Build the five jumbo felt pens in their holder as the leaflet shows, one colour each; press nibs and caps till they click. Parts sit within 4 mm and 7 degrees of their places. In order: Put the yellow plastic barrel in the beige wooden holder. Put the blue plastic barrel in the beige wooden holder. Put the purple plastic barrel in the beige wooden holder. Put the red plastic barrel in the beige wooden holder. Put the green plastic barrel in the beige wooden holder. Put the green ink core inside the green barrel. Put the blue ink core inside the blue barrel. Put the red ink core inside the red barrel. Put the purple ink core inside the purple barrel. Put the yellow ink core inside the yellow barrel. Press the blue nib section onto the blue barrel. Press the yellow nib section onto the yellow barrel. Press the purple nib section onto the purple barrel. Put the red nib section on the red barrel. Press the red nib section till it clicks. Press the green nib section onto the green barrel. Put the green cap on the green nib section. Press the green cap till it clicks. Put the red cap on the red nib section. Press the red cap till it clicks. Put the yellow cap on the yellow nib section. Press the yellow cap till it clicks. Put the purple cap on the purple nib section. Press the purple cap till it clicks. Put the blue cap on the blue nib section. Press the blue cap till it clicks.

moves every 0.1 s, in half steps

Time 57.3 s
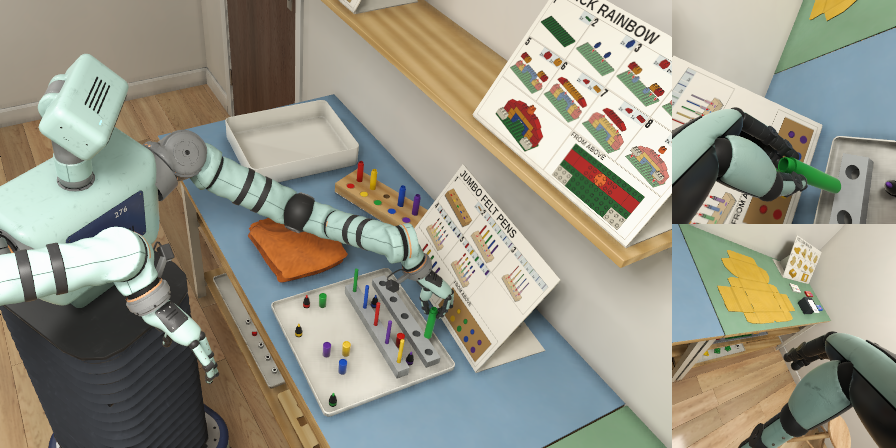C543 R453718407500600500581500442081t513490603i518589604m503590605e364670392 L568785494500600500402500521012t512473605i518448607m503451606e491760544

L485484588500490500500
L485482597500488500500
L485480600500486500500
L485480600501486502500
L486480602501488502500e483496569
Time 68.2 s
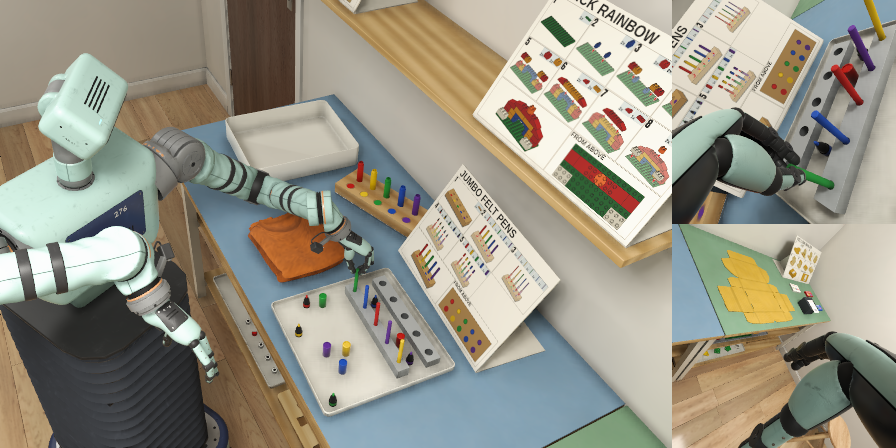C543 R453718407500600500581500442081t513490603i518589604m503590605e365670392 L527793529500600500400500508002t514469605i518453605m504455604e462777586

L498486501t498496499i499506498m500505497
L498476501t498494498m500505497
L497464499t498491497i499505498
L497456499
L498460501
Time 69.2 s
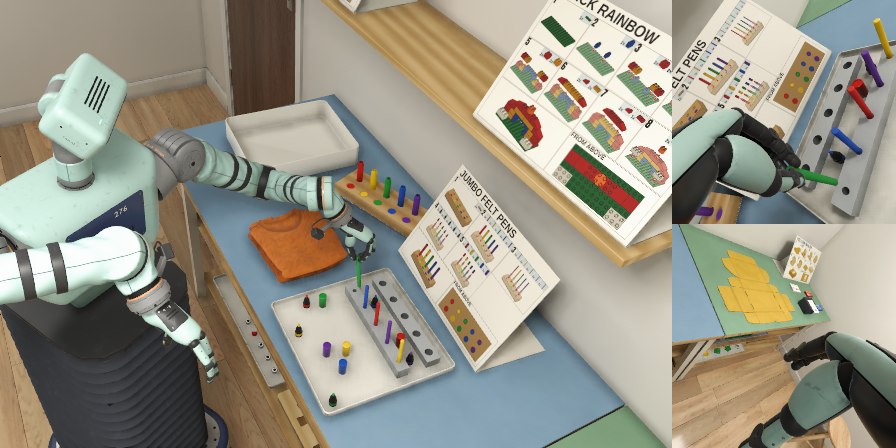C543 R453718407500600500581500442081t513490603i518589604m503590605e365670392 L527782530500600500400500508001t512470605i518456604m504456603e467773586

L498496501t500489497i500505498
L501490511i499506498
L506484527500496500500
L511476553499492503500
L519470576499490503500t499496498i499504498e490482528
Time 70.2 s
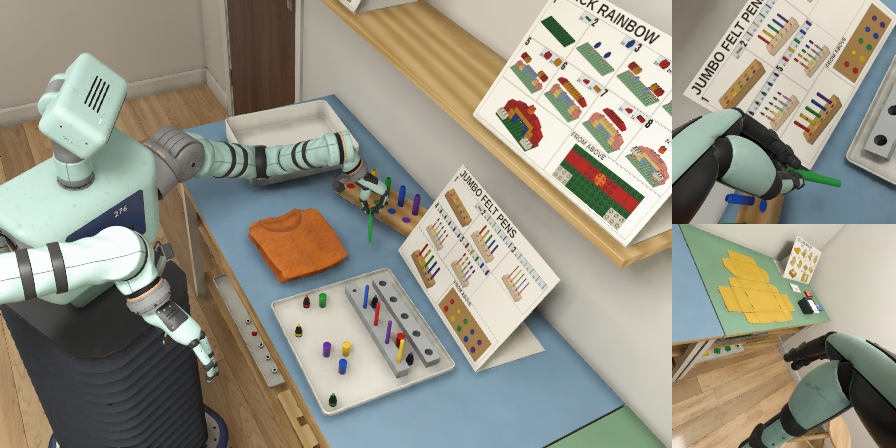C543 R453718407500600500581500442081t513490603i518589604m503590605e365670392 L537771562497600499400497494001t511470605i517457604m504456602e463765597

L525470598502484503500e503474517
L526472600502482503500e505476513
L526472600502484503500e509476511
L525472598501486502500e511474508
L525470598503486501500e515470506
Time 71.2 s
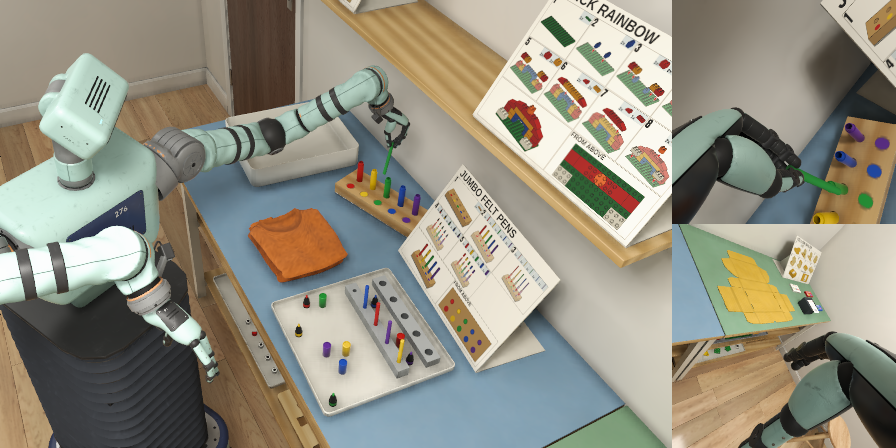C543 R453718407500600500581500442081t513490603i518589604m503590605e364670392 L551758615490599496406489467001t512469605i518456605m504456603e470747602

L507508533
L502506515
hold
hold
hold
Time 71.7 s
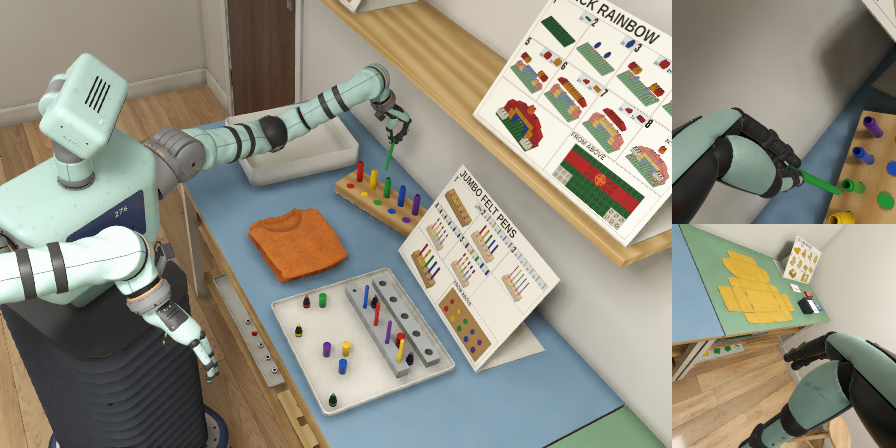C543 R453718407500600500581500442081t513490603i518589604m503590605e364670392 L553760620490599498407490465001t512469605i518456605m504456603e470747602

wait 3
L496496497
hold
hold
L501506497
L507516496
L509520495
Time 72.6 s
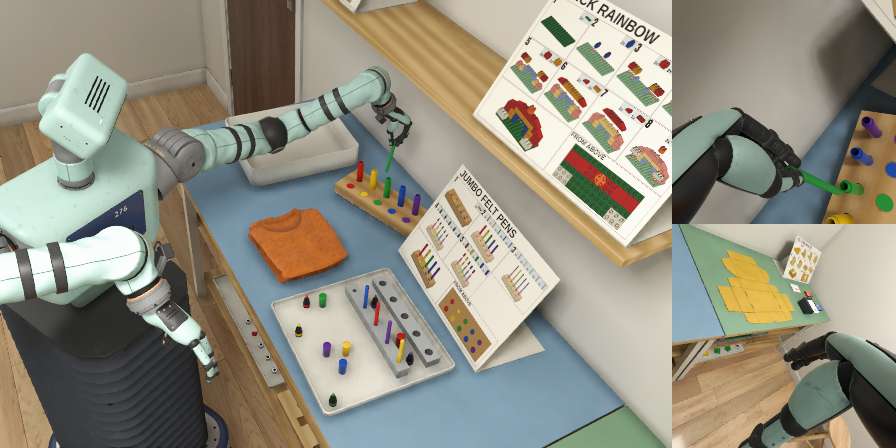C543 R453718407500600500581500442081t513490603i518589604m503590605e364670392 L554762619490599498407490465001t512469605i518456605m504456603e470747602

L507522496
L503518496
L499510498
L497508499
L496508500
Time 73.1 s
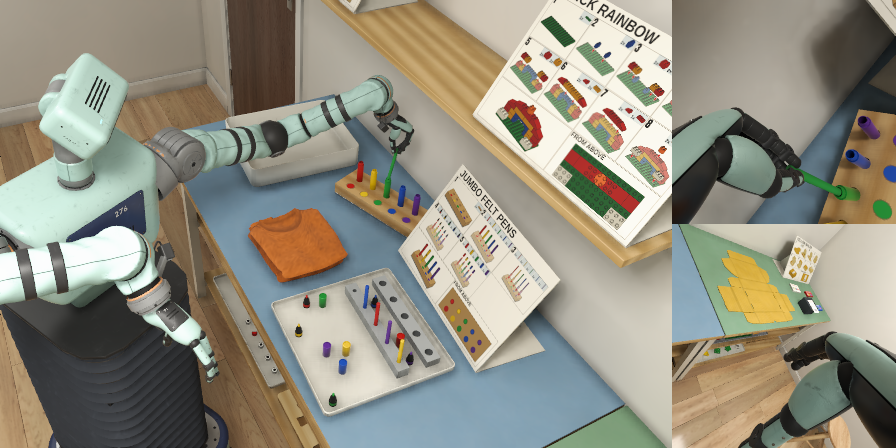C543 R453718407500600500581500442081t513490603i518589604m503590605e364670392 L555768619490600498407490465001t512469605i518456605m504456603e470750601

hold
L497498499
hold
hold
L495510498
L493526499
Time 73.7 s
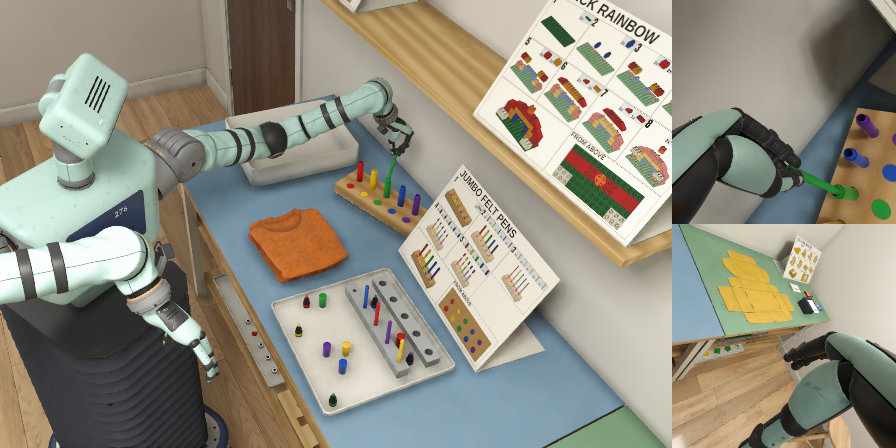C543 R453718407500600500581500442081t513490603i518589604m503590605e364670392 L555770619490599498407490465001t512469605i518456605m504456603e470751601

L491540500
L488552500
L488556500
L488554500
L490544499
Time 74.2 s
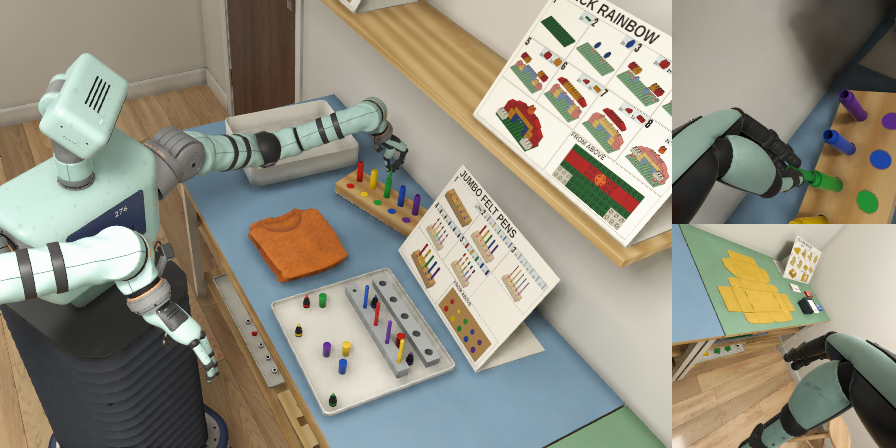C543 R453718407500600500581500442081t513490603i518589604m503590605e365670392 L553785619490600498407490465001t512469605i518456605m504456603e465758600

L490532499
L493516499
hold
hold
L497496499t500498500i500503499m500503499
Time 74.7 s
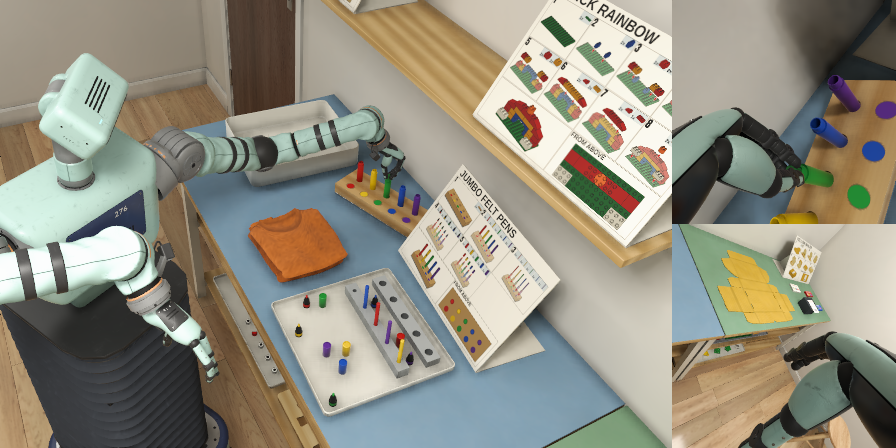C543 R453718407500600500581500442081t513490603i518589604m503590605e364670392 L552790619490600498407490465001t512469605i518456605m504456603e464761600

Lt500499500i500501500m500501500
Lt500500499i500499500m500499500
L497492499t500500499i500498500m500498500
L497480499t500501500i500497500m500497500
L497466495t500502500i500497500m500497500
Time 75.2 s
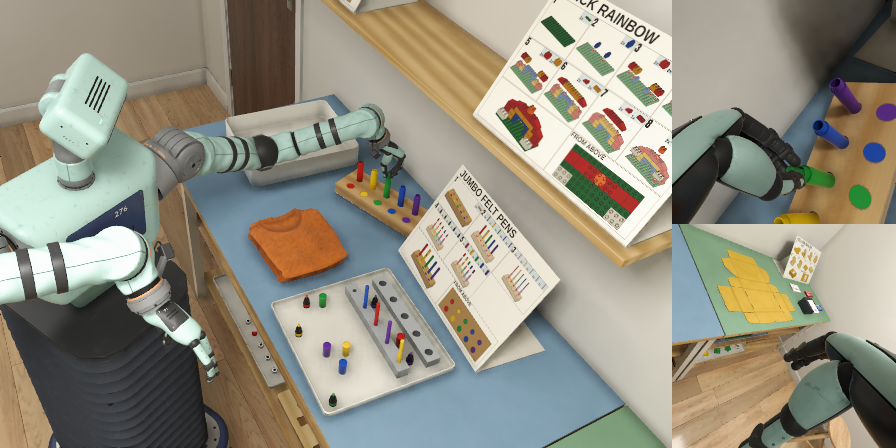C543 R453718407500600500581500442081t513490603i518589604m503590605e365670392 L552787619490600498407490465005t512471605i518454605m503453603e464760600

L494454476500502500500t500505500i500492500m500493500
L487448452499506498500t501507500i500490500m500490501
L484458429499508498500i500491500m500492501
L481472412499510498500
L479480404499512498500m500498501
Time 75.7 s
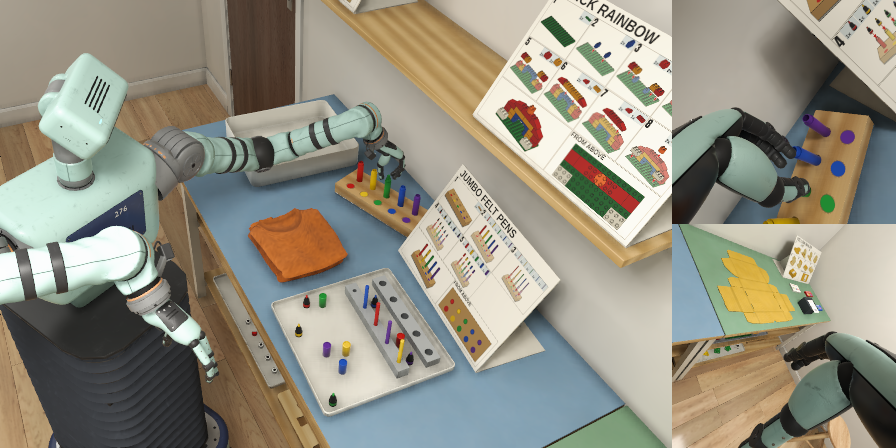C543 R453718407500600500581500442081t513490603i518589604m503590605e365670392 L549778601492600499404492472022t512478605i518443605m503444604e463761600

L480484401499512498500e500520484
L481486403499512498500
L480490401499512498500
L480492401499514498500
L478494402497514499500
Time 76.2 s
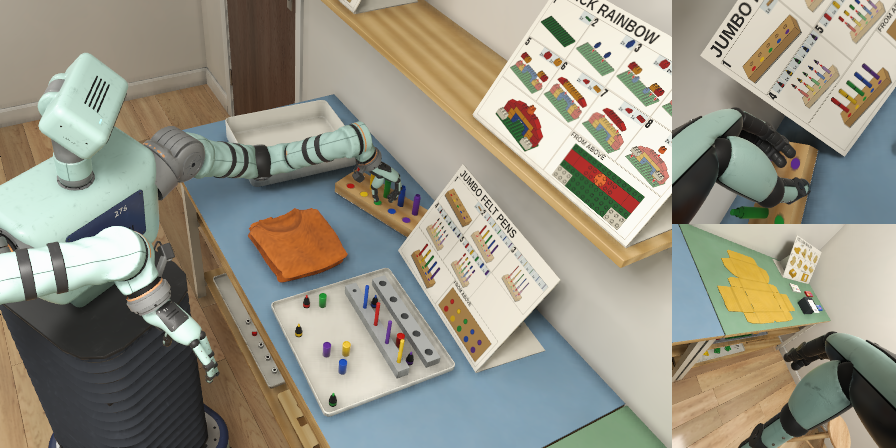C543 R453718407500600500581500442081t513490603i518589604m503590605e365670392 L544775574495600500402495483023t512479605i518443605m503443605e463766597

L477498401496512497500e514514476
L479502400498512497500e516516471
L480504401499512498500e519512469
L480506401499512498500e521512468
L480510401499514498500e521514463
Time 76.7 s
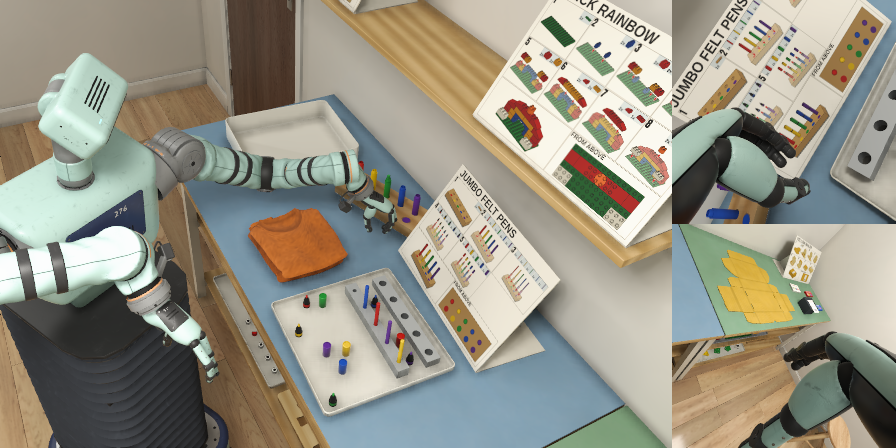C543 R453718407500600500581500442081t513490603i518589604m503590605e365670392 L539778547497600501400497495023t512479605i518443605m503443605e468769589

L479510404498514497500e519516460
L479512404498512497500e519518455
L480518406499512498500
L482520414499512498500
L484522426498510497500
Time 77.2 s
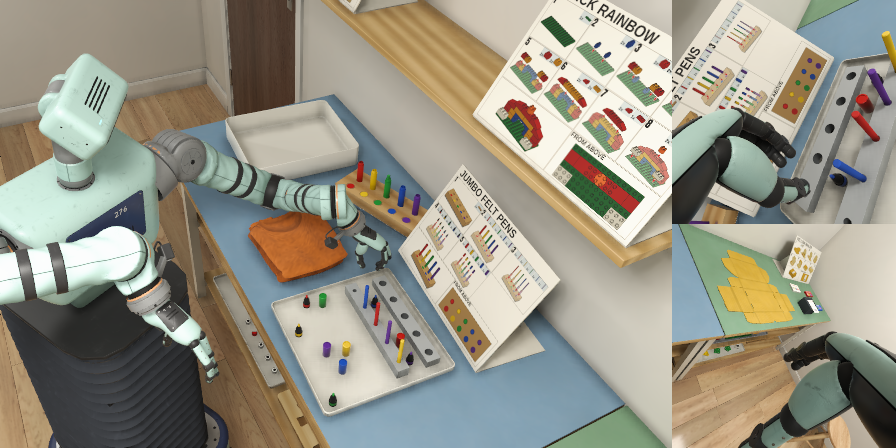C543 R453718407500600500581500442081t513490603i518589604m503590605e365670392 L534783521500600501400500506023t512479605i518443605m503443605e473773577

L487524452
L491522475
L495512491498502501500
hold
L498498501500500500500
hold
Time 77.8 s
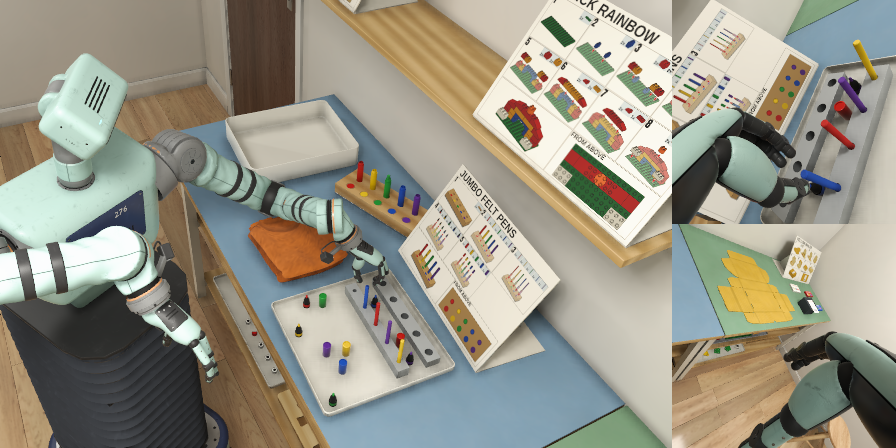C543 R453718407500600500581500442081t513490603i518589604m503590605e364670392 L533788516500600500400500508023t512479605i518443605m503443605e472776574

L498498501
L498506501
L501516502
L500522500
L498520501
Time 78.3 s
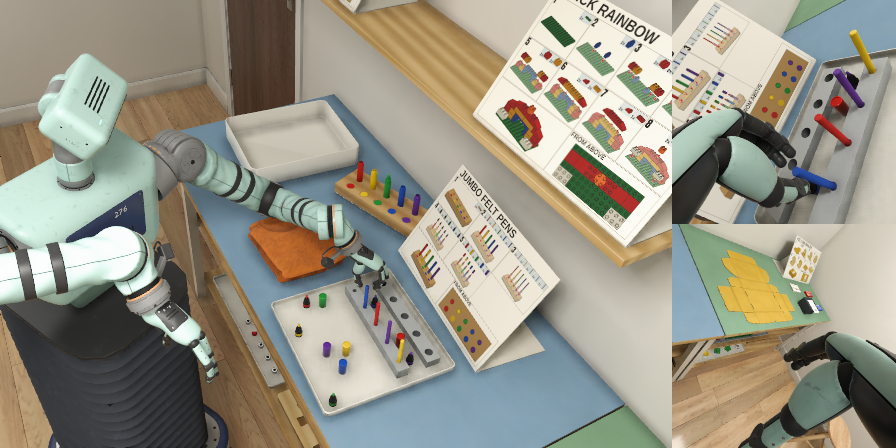C543 R453718407500600500581500442081t513490603i518589604m503590605e365670392 L533792516500600500400500508023t512479605i518443605m503443605e471777574

L498510501
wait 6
L498496501
hold
hold
Lt500495500i500503500m500503500
Lt500496500i501503500
Lt500496500m500503500
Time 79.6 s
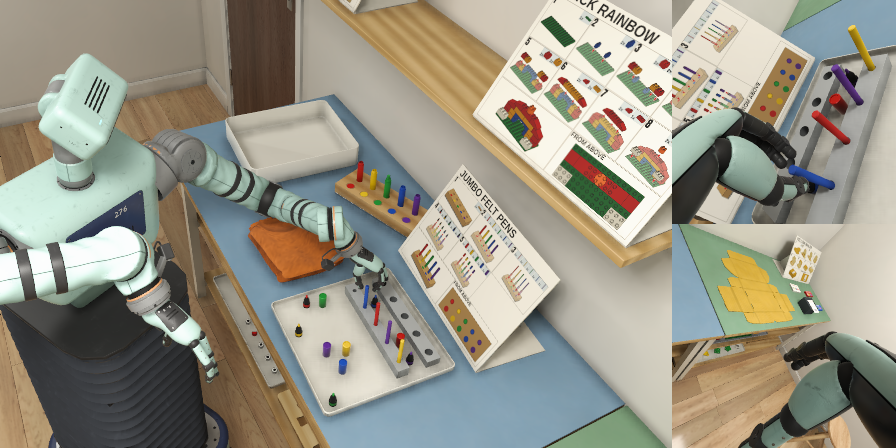C543 R453718407500600500581500442081t513490603i518589604m503590605e365670392 L533793516500600500400500508020t513477605i518444605m503444605e470777575

Lt500495500i500503500m500503500
Lt501495500m500504500
Lt501495500i500503500
Lt501495499i500503500m500504499
Li500503500m500505499
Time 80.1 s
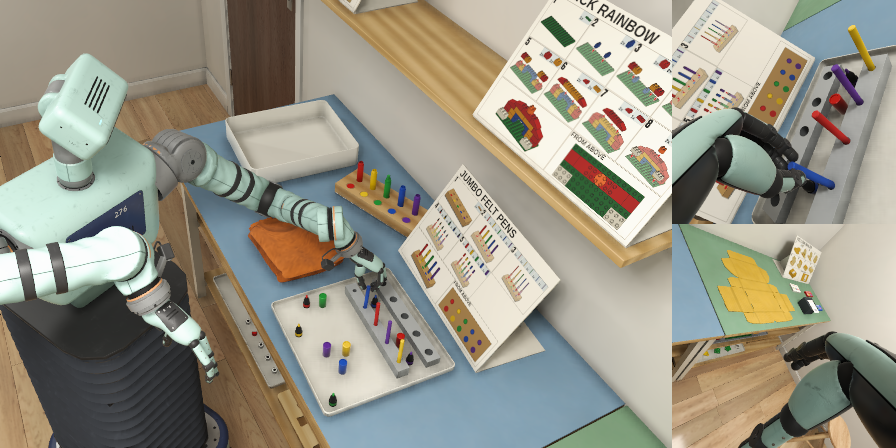C543 R453718407500600500581500442081t513490603i518589604m503590605e365670392 L533793516500600500400500508009t513470605i518448605m503449605e470777575

Lt500498500i500503500
Lt500498500i500503500m500504499
Lt500496499i499503499m500505498
Lt500494499i499504499
L498496501t499493498
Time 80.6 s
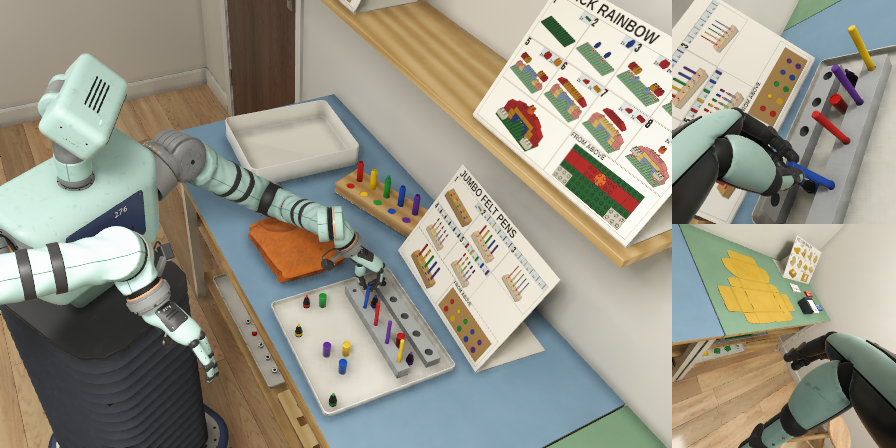C543 R453718407500600500581500442081t513490603i518589604m503590605e365670392 L533793516500600500400500508001t513467605i518450605m503457603e470777575

L498486501t500493498
L498476501t500494498
L497464499
L497456499
L498460501
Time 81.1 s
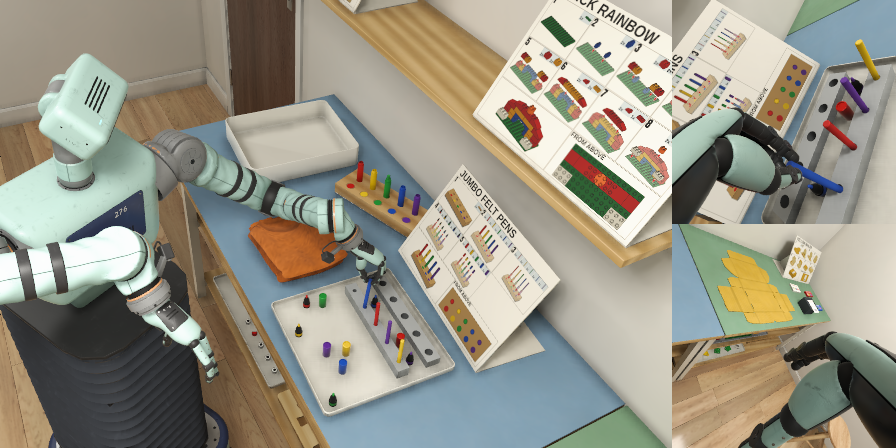C543 R453718407500600500581500442081t513490603i518589604m503590605e365670392 L533787516500600500400500508000t512466604i518450606m503457603e473776573

L498470501
L498482501
hold
hold
hold
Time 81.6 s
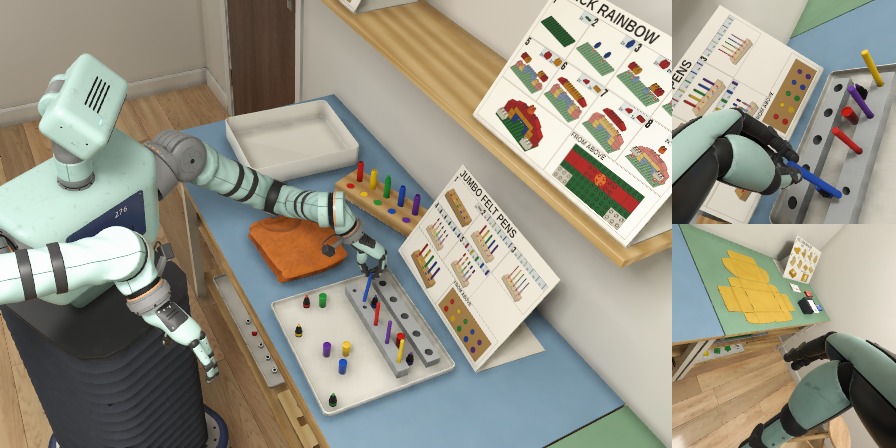C543 R453718407500600500581500442081t513490603i518589604m503590605e365670392 L534783516500600500400500508000t511466604i518450606m503457603e474774573

L498482505
L502468515
L509468536499496498500
L515472560499492498500
L521474582499490498500
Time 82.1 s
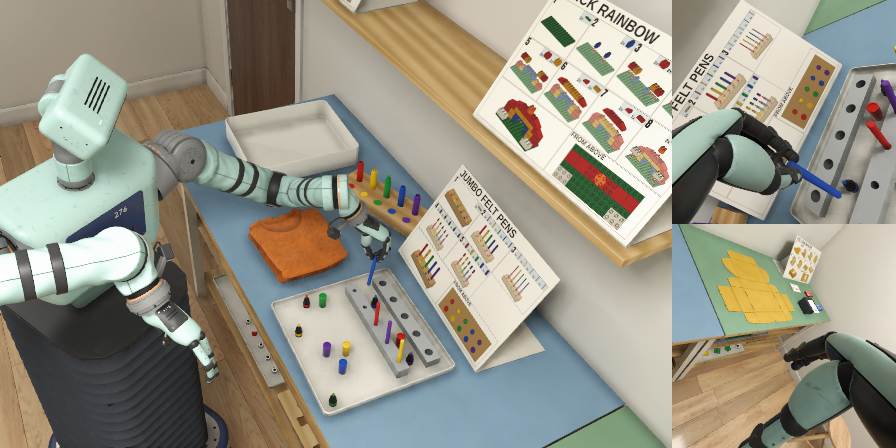C543 R453718407500600500581500442081t513490603i518589604m503590605e364670392 L537776527501600499400501504000t511466604i518450606m503457603e474771577

L525476594497490499500e482488542
L526476596497490499500e482490537
L526474596499490498500e484486537
L526474596500490496500e486486533
L526474596500490496500e488486527
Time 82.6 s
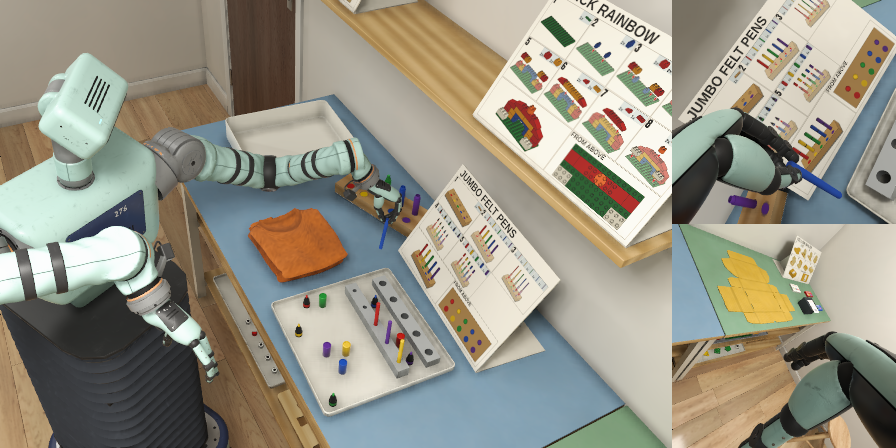C543 R453718407500600500581500442081t513490603i518589604m503590605e365670392 L544770551502600497400502496000t511466604i518450606m503457603e470768589

L525476594499488498500e492486523
L523474595499488498500
L526474596499490498500
L526474596501490497500
L525474594500490496500
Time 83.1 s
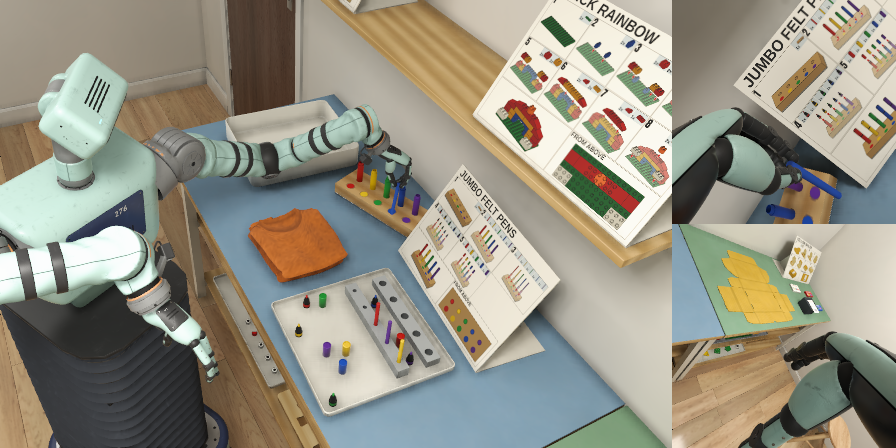C543 R453718407500600500581500442081t513490603i518589604m503590605e365670392 L552764578504600495401503486000t511466604i518450606m503457603e468762595

L525474594498490497500
L526474596499488498500
L525476594501488497500e516470505
L521480582500490496500
L516486571500490496500
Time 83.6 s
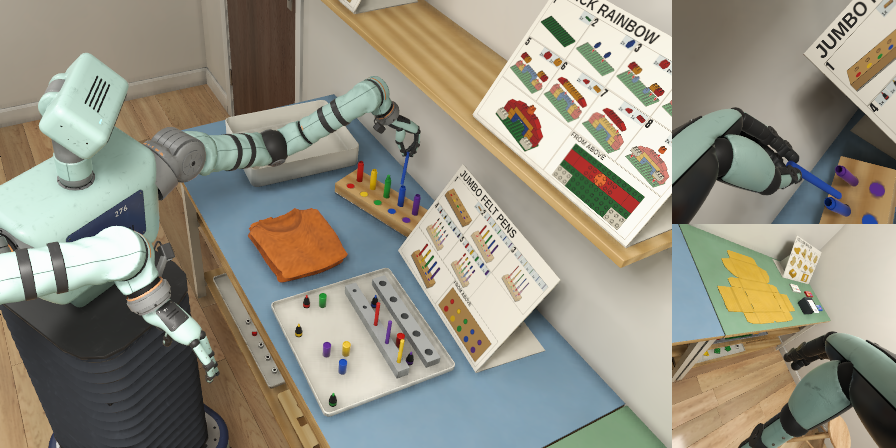C543 R453718407500600500581500442081t513490603i518589604m503590605e365670392 L560758606507599493403505475000t511466604i518450606m503457603e471754598

L512498551
L507510528
L502508512502498499500
hold
hold
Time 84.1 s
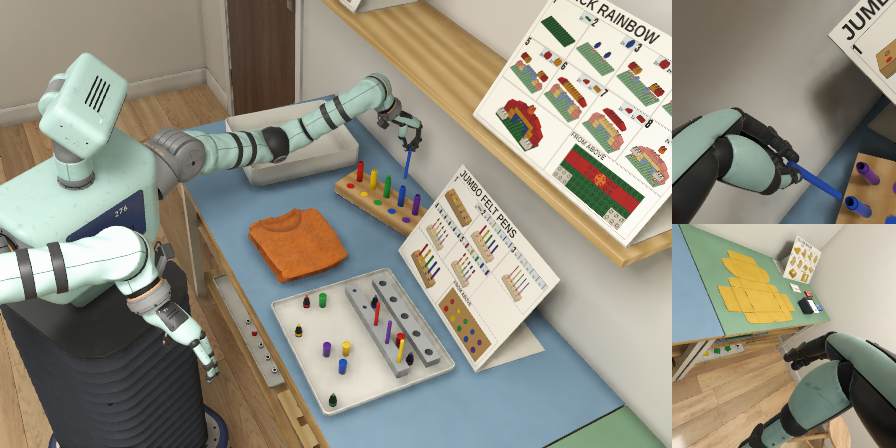C543 R453718407500600500581500442081t513490603i518589604m503590605e364670392 L562760612508599493404506473000t511466604i518450606m503457603e472752598

hold
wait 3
L495496498
hold
hold
hold
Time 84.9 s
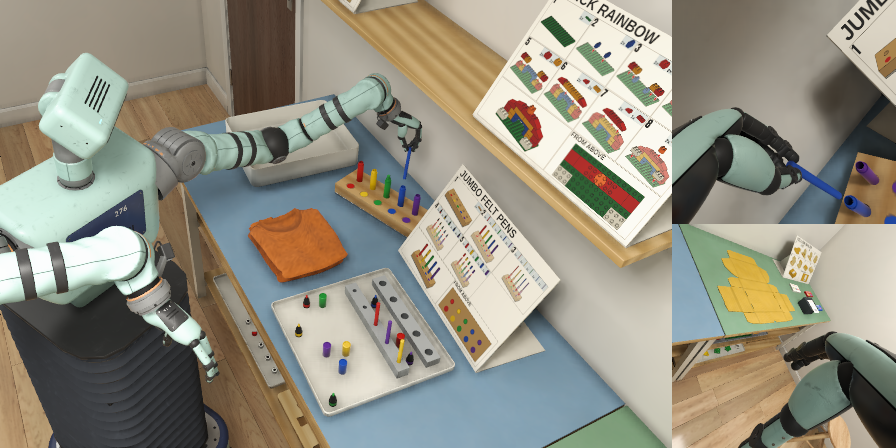C543 R453718407500600500581500442081t513490603i518589604m503590605e364670392 L561760612508599494404506473000t511466604i518450606m503457603e472752598

L496510497
L496524497
L496526497
L495522498
L496516497
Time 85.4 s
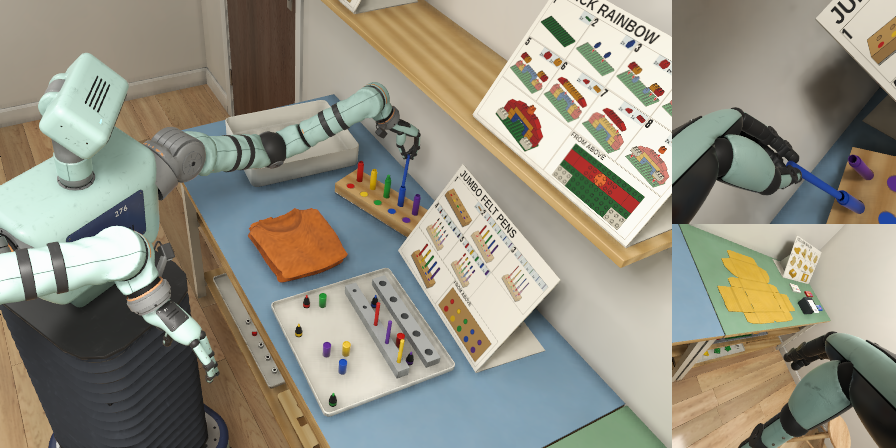C543 R453718407500600500581500442081t513490603i518589604m503590605e365670392 L561766611508599494404506473000t511466604i518450606m503457603e470756598

L497512499
hold
hold
hold
L495510498
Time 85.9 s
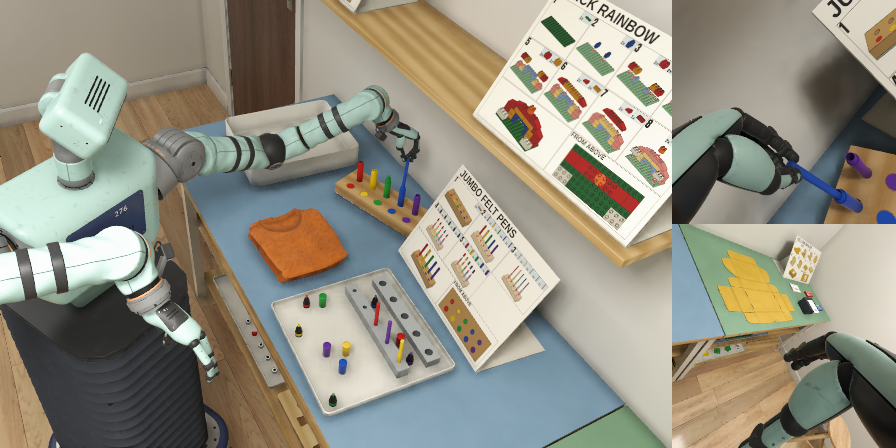C543 R453718407500600500581500442081t513490603i518589604m503590605e364670392 L561768611508599493404506473000t511466604i518450606m503457603e469757598

L495528498
L496542497
L496550497
L495554498
L495554498
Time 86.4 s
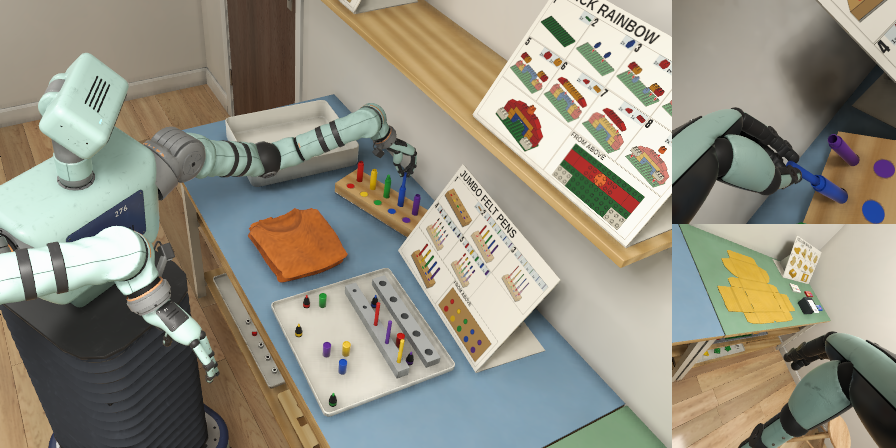C543 R453718407500600500581500442081t513490603i518589604m503590605e365670392 L561781611508599494404506473000t511466604i518450606m503457603e466763596

L495546498
L496532500
L497516499
hold
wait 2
Lt500501500i500502499
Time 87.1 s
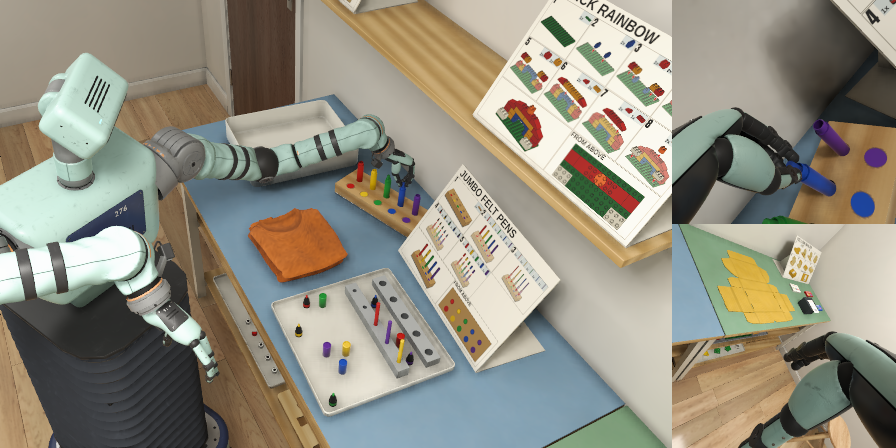C543 R453718407500600500581500442081t513490603i518589604m503590605e365670392 L560790611508599494404506473000t511466604i518450606m503457603e465766595

Lt501500500i500501500
Lt500501500i500499500m500499500
L497492499t500501500i500498500m500498500
L496478497t500502500i500497500m500497501
L496462493t500503500i500497500m500496501
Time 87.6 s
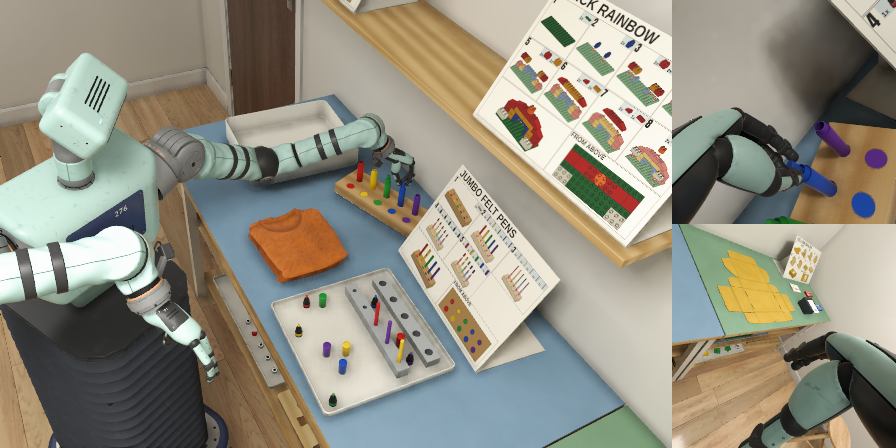C543 R453718407500600500581500442081t513490603i518589604m503590605e365670392 L560788610508599494404506473003t511468604i518448606m503456603e465766595

L492448473500504500500t501510500i500492500m500489502
L487440448501506502500i500495500
L482446426501508502500i500497499m500492501
L479456409501512502500m500496501e507510484
L479464400502512503500i500501500
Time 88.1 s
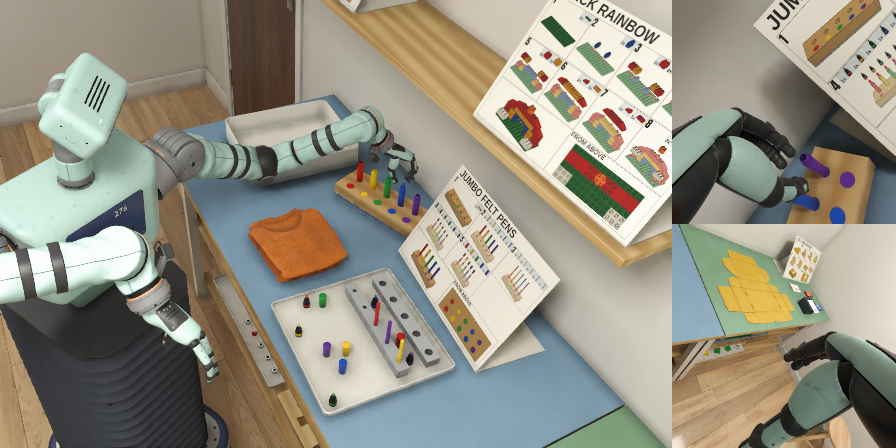C543 R453718407500600500581500442081t513490603i518589604m503590605e365670392 L557775595507600495402506479021t512477604i518442605m503444605e466766594

L478468398502512503500t500501500
L478472398501512502500m500499500
L478478398501514502500
L477484396501514502500
L478490394500512504500e524506469
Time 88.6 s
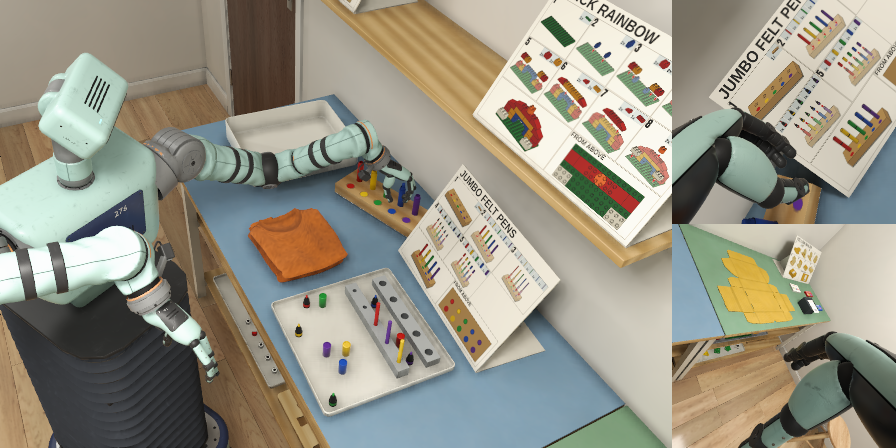C543 R453718407500600500581500442081t513490603i518589604m503590605e365670392 L552769569505600497401505490022t512478604i518443606m503443605e469767590

L478496394500512504500e525508463
L478502394501514502500e523508462
L477506396501514502500e520510462
L478512398501512502500e520510457
L478520398501512502500e517514452
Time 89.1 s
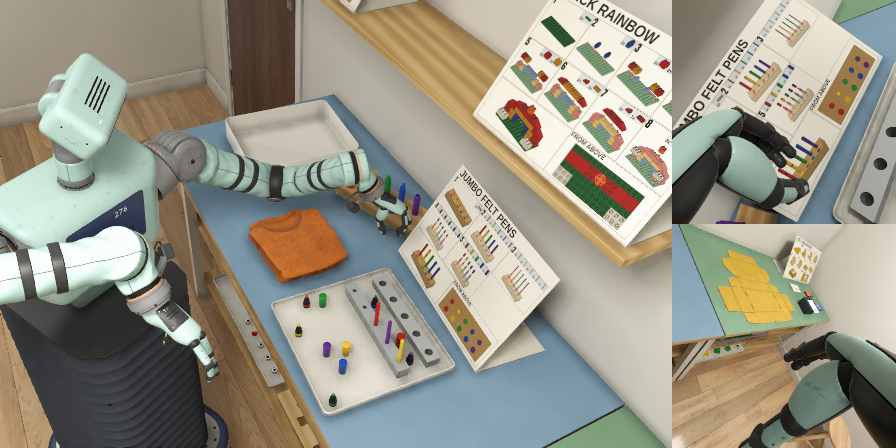C543 R453718407500600500581500442081t513490603i518589604m503590605e365670392 L546771537503600499400503502022t512478604i518443606m503443605e475769579

L477526401499512503500
L478530402499512503500
L479534404501512502500
L480538410501512502500
L482538423501512502500
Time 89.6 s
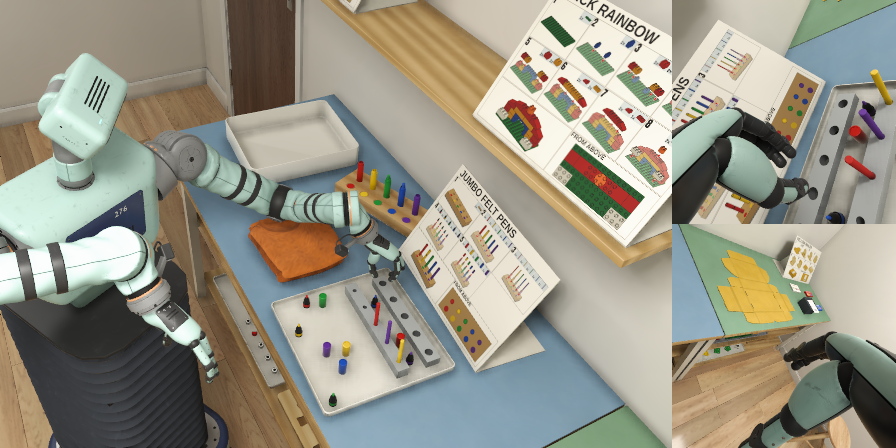C543 R453718407500600500581500442081t513490603i518589604m503590605e365670392 L541781511500600500401500513022t512478604i518443606m503443605e478774565

L487534448
L491528475
L495514491
L497502499
hold
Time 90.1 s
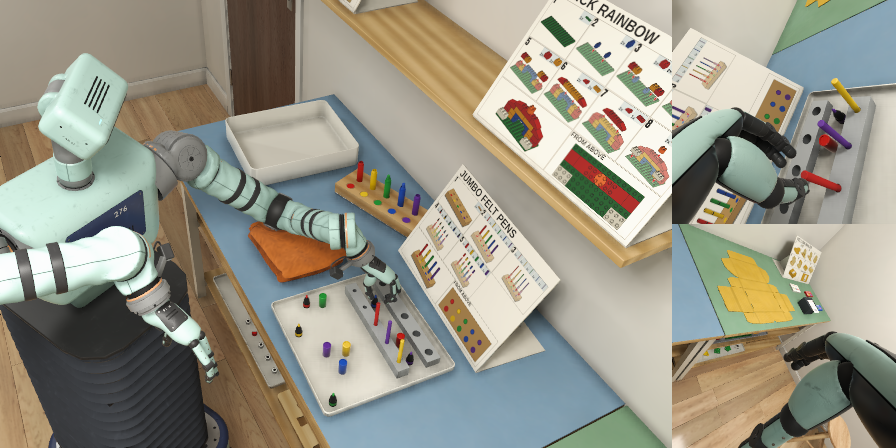C543 R453718407500600500581500442081t513490603i518589604m503590605e364670392 L539787503500600500401500516022t512478604i518443606m503443605e477776561

hold
L498498501
hold
L498502501
L499512503
L499520503
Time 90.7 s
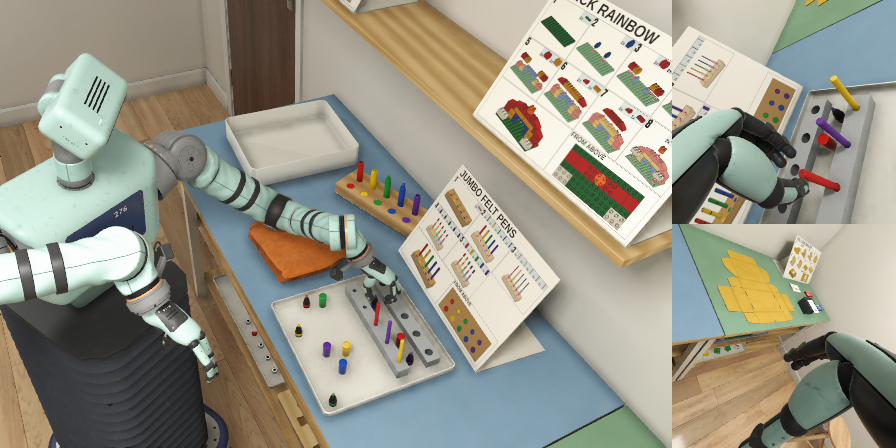C543 R453718407500600500581500442081t513490603i518589604m503590605e364670392 L539788503500600500401500516022t512478604i518443606m503443605e476776562

L498522501
L497514499
L497504499
hold
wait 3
L499496503
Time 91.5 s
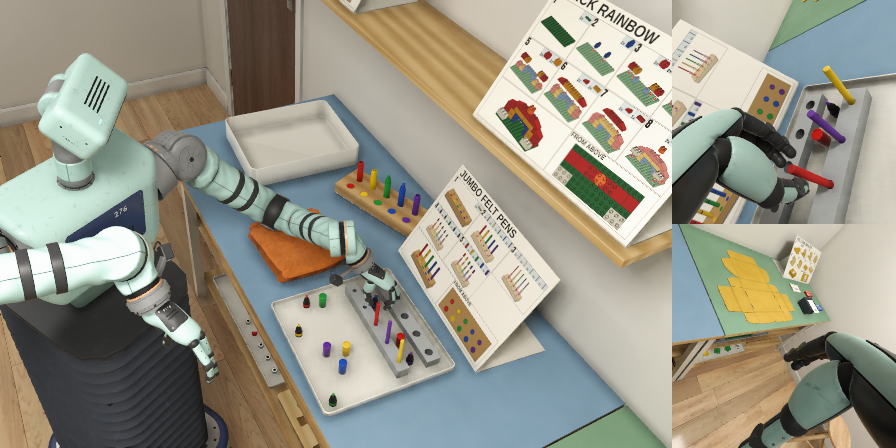C543 R453718407500600500581500442081t513490603i518589604m503590605e364670392 L539793503500600500401500516022t512478604i518443606m503443605e475777562

hold
hold
L498498501
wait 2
Lt500497501i500503500m500503501
hold
Lt500496500m500503500
